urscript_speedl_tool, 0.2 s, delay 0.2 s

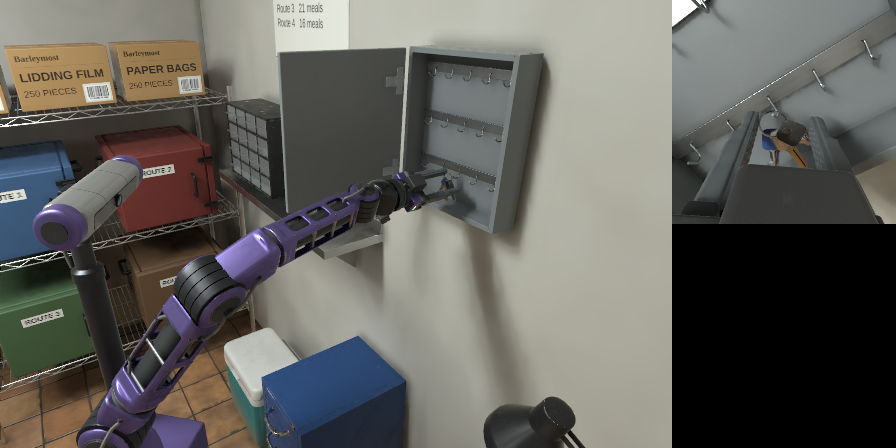R 255 355 988, 84 1 54, 43 60 -68, 44. Camera 1731, 0 42 91, 100 1 0

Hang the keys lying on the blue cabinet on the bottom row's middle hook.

speedl(in_tool([0.002, 0.003, 0.023, 0.00, 0.00, 0.00]), a=5)
rq_move(146)
